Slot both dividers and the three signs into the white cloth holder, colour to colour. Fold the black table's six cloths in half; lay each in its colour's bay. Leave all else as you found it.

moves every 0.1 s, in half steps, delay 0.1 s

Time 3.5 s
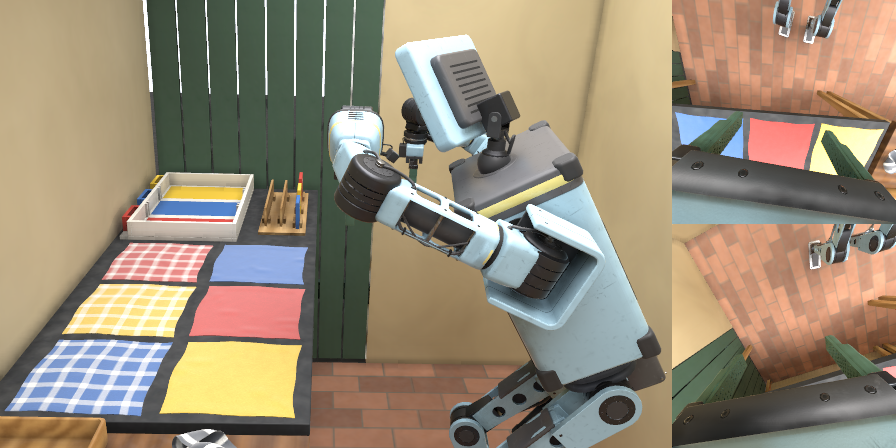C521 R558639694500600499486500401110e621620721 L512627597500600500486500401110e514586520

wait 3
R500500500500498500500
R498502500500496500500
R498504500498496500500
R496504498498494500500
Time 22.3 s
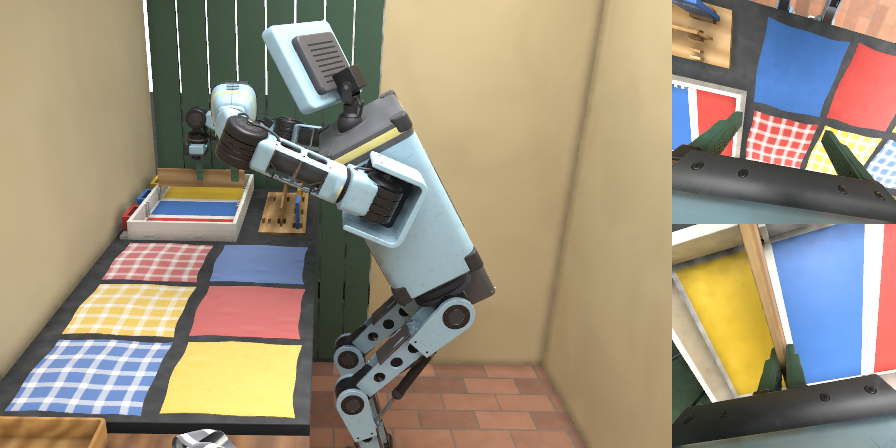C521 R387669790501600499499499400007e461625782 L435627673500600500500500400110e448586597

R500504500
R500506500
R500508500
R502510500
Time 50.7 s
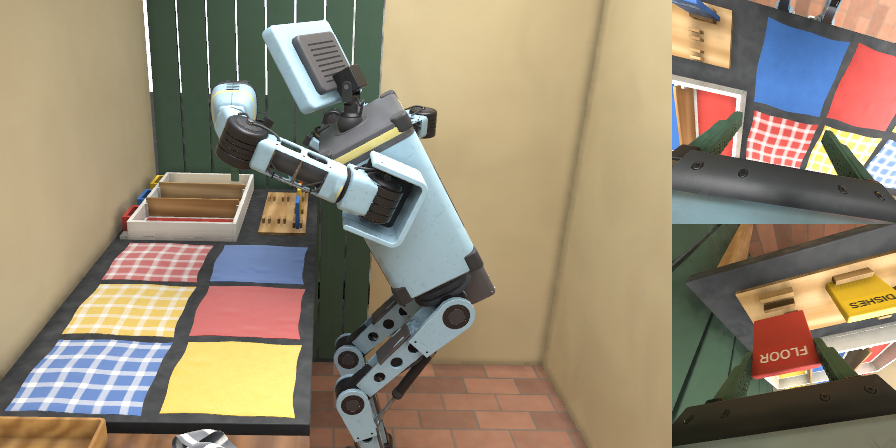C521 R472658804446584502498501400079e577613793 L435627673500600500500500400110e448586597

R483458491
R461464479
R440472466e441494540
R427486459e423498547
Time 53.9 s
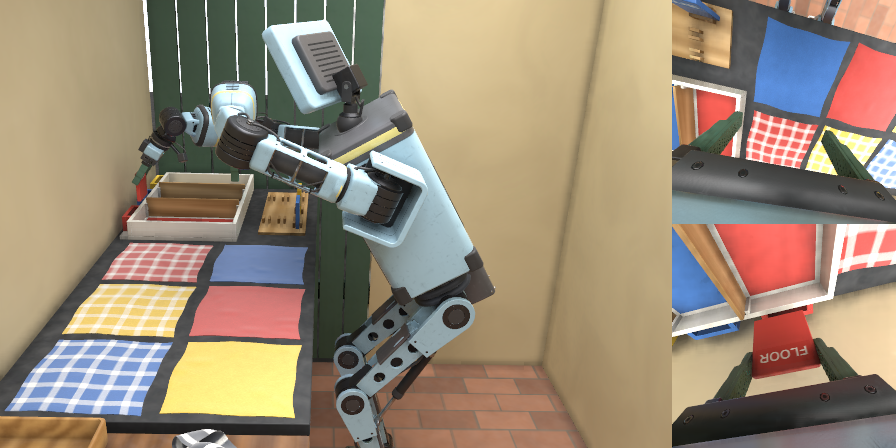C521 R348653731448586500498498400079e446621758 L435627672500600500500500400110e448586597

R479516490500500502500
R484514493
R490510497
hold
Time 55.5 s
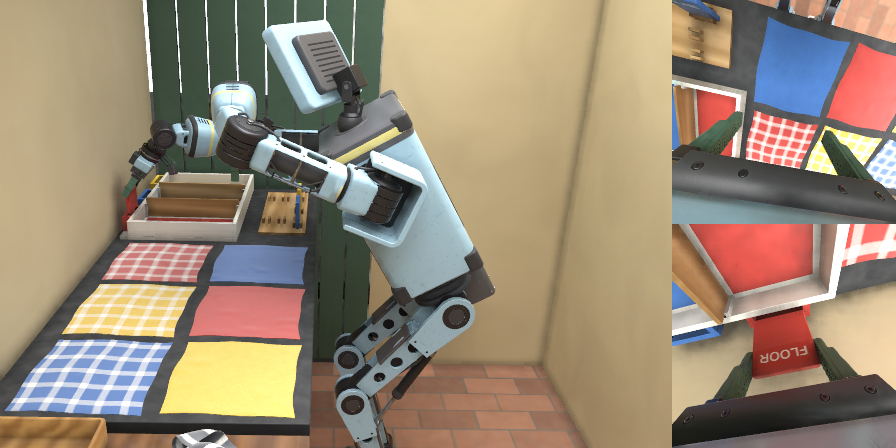C521 R342662728447585500498499400079e444623750 L435627673500600500500500400110e448586597

R500502500
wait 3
R500500500
R500502502
R500504502
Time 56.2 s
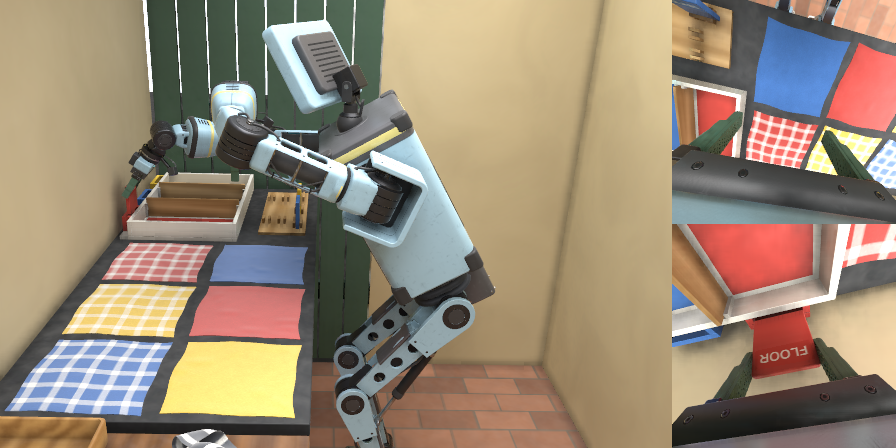C521 R342663728447585500498499400079e444624750 L435627673500600500500500400110e448586597

R500504500500500498500
R500504500
R500504500
R500506500
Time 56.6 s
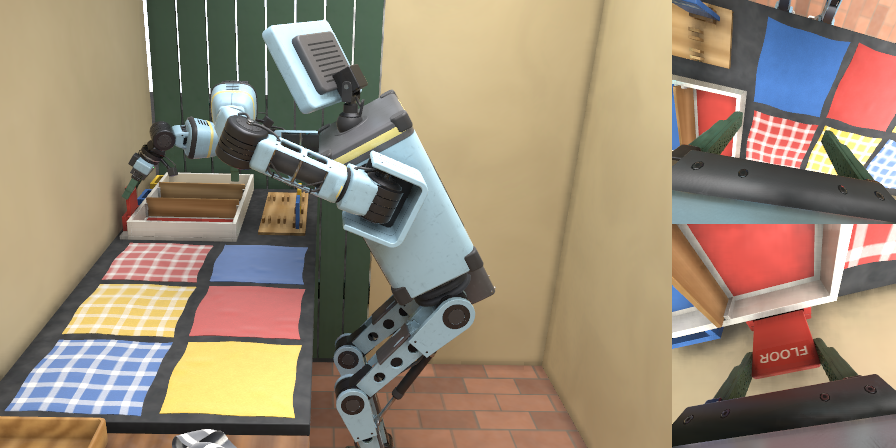C521 R342664728448586500498499400079e444624749 L435627673500600500500500400110e448586597

R500506500
R500508498
R500510498
R500510500
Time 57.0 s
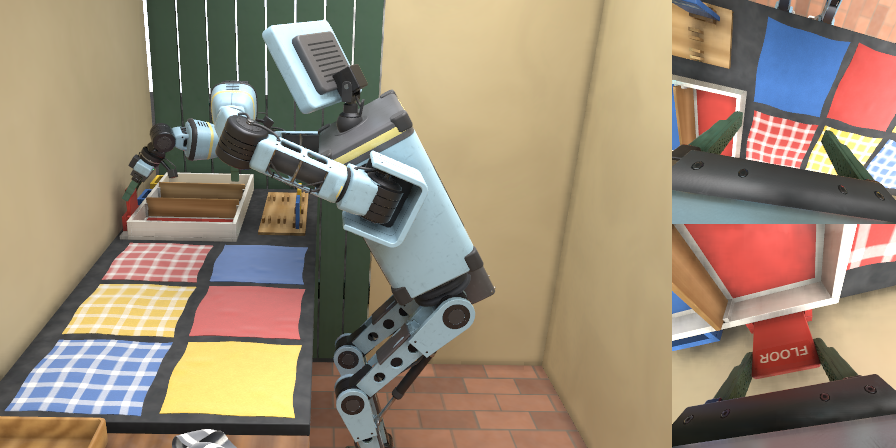C521 R342665728448586501498499400079e444625749 L435627673500600500500500400110e448586597

R500510500
R500510500
R500512500
R500510500
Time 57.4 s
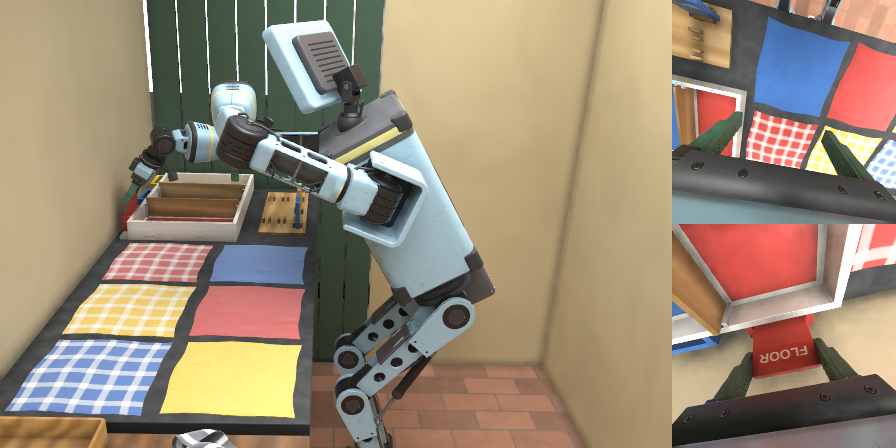C521 R342668728448586501498499400079e444626749 L435627673500600500500500400110e448586597

R500510500
R500510498
R500510498
R500510500
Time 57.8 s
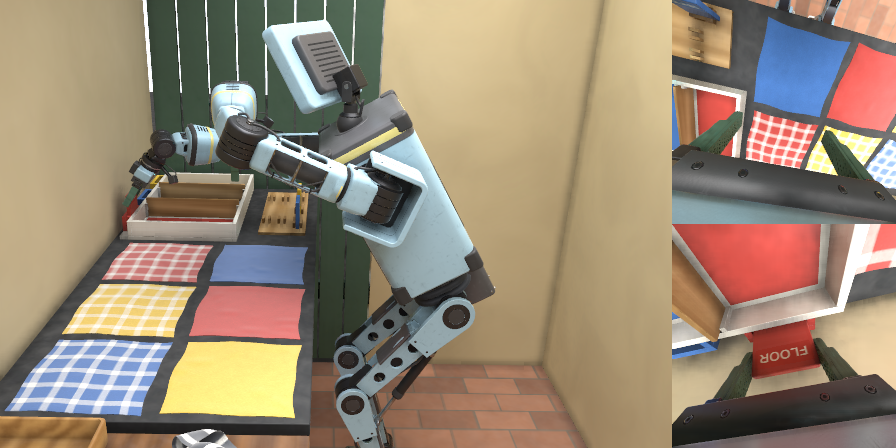C521 R342670728448586501498499400079e444627749 L435627673500600500500500400110e448586597

R500512500
R500512500
R500510500
R500510500
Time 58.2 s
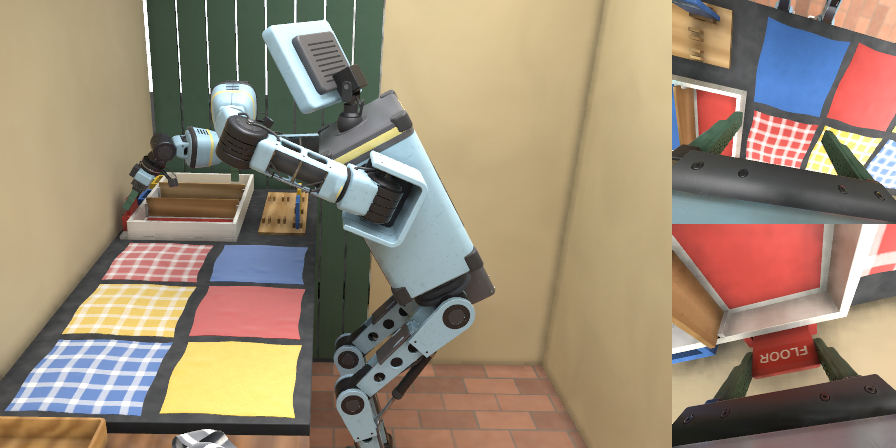C521 R342672728448586501498499400079e444628749 L435627673500600500500500400110e448586597

R500510500
R500510500
R500510500
R500510498
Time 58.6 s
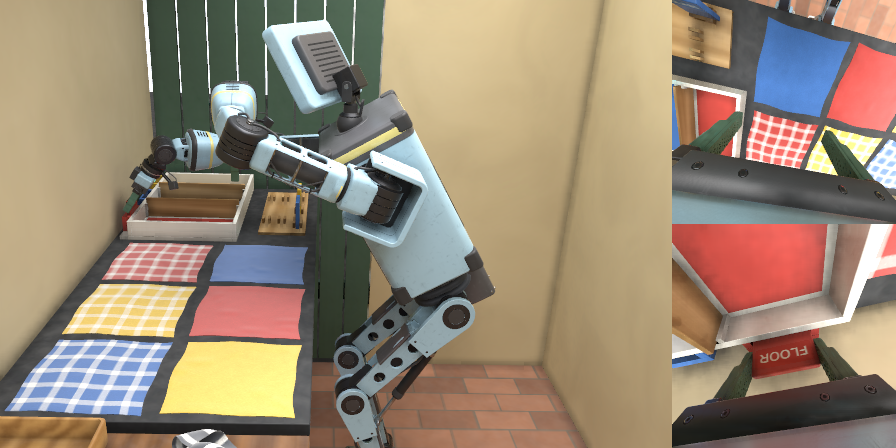C521 R342675728448586501498500400079e444629749 L435627673500600500500500400110e448586597

R500510498
R500500500
hold
hold
hold
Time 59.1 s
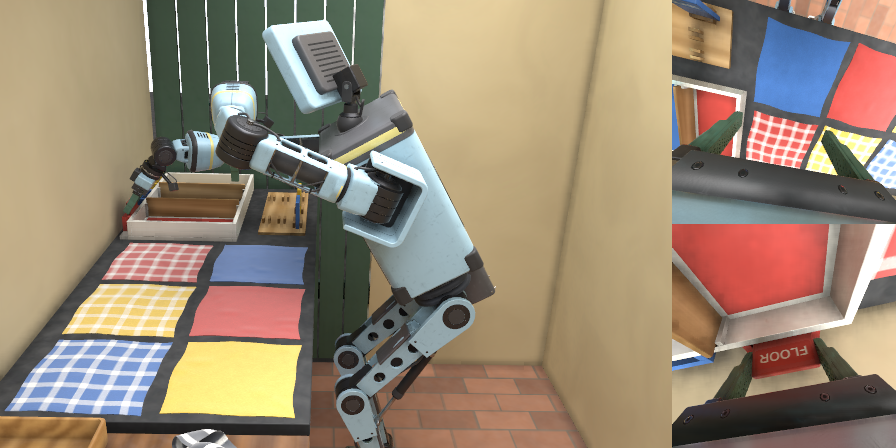C521 R342676728448586501498499400079e444630749 L435627673500600500500500400110e448586597

hold
hold
R500500500500500500522
R500500498
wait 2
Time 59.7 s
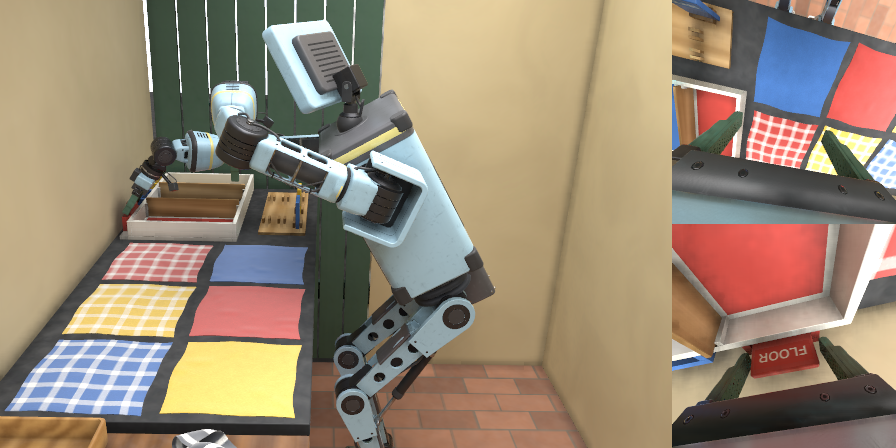C521 R342675728448586501498499400100e444630749 L435627673500600500500500400110e448586597

hold
hold
R504492500
R508482501
R514470503
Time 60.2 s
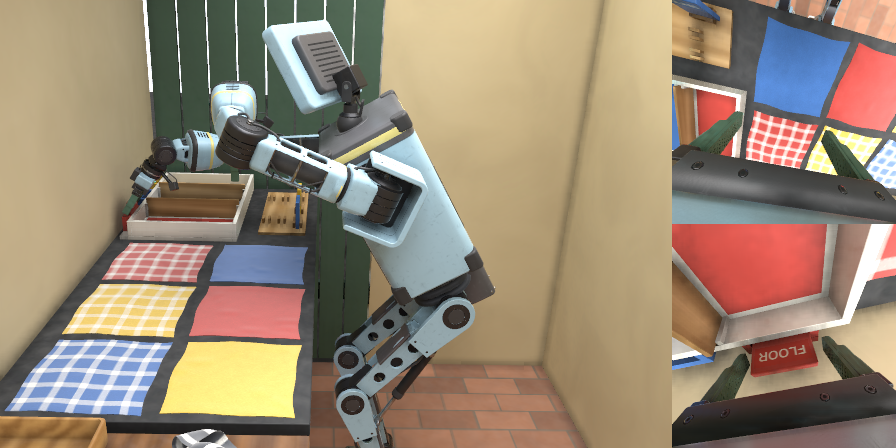C521 R343674728448586501498500400101e444630749 L435627673500600500500500400110e448586597

R518464503
R518460501
R520460499
R526462502
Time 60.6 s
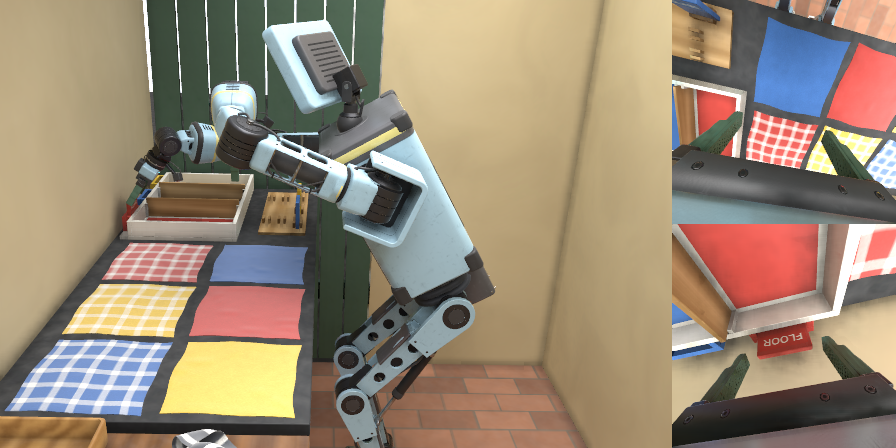C521 R346666728448585501498500400101e446628754 L435627673500600500500500400110e448586597

R536468505
R556476506
R576484507e535502571
R586494510498500500500
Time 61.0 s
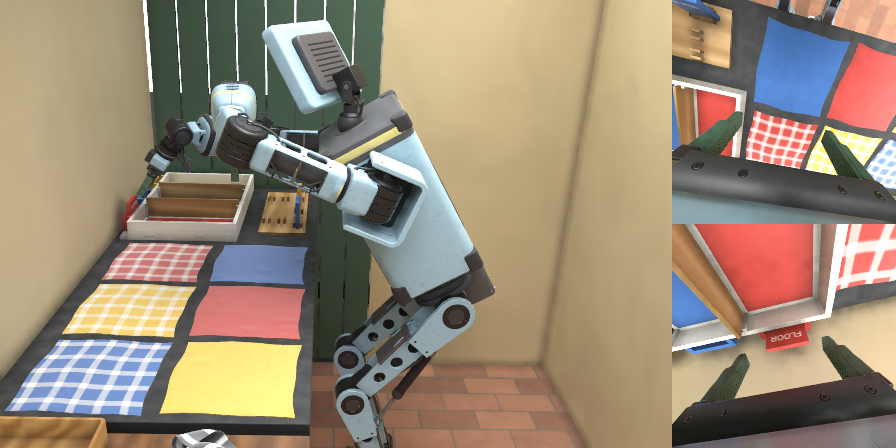C521 R356659729448585501498500400101e449627763 L435627673500600500500500400110e448586597

R589498510
R589502510
R588502510
R588500508498500498500e545502551
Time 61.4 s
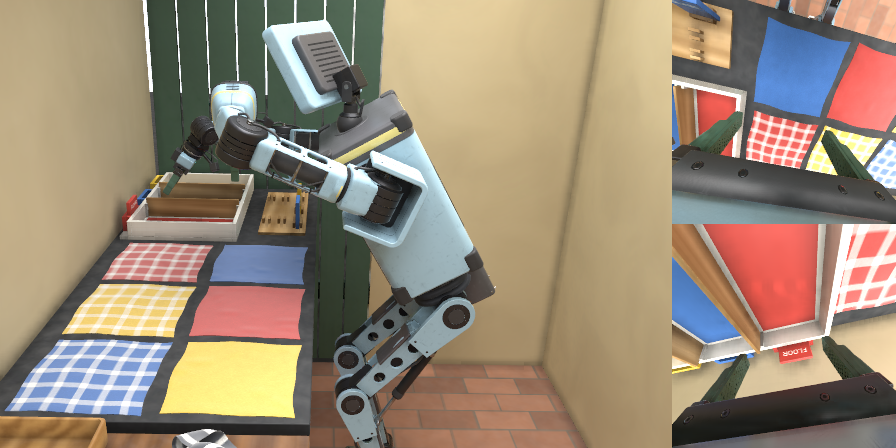C521 R375658731447585501498499400101e458629778 L435627673500600500500500400110e448586597

R588502508e545496549
R588502510
R588500510
R588498510
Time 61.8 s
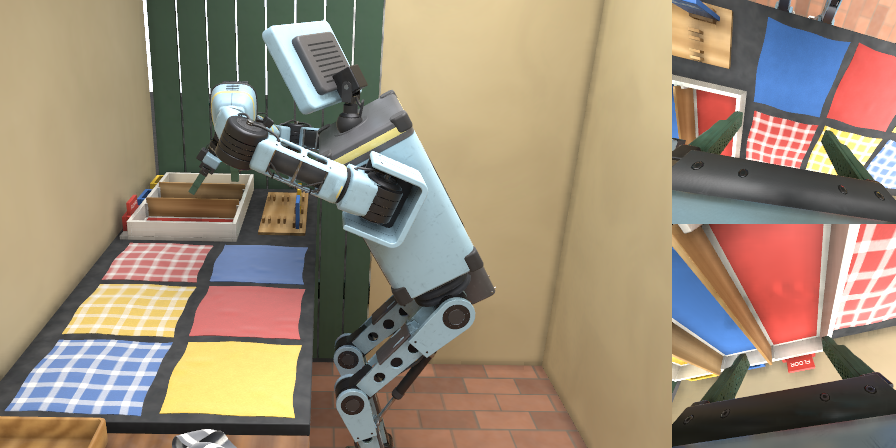C521 R394657733447585500498499400101e468629789 L435627673500600500500500400110e448586597

R588502510
R580500510
R568500509498500498500
R548500505
